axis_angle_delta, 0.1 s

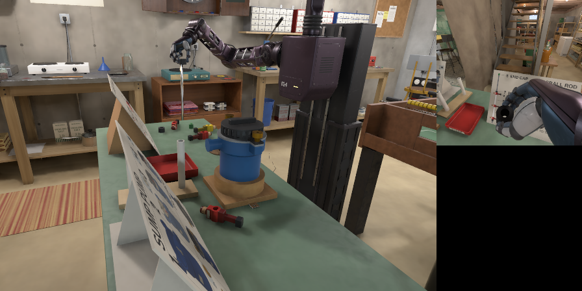R 422 -312 1142, 11 62 -77, 98 -18 0, 23, tips 13 19 105, 20 55 105, 5 55 105, -8 36 47, -18 35 43. Base. Camera 874 785 1245, -46 -81 -37, -87 49 3

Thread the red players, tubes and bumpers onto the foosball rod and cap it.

position: 0.0 -0.1 0.0; rotation: 1.00 -0.02 0.02 0.1; gripper: 0.9; thumb: 0.1 1.5 -0.3; index: -0.1 -0.8 -0.2; middle: 0.0 -0.7 -0.2; ring: 0.0 0.0 0.0; little: 0.1 -0.1 0.1
base: -1.6 -4.0 1.3
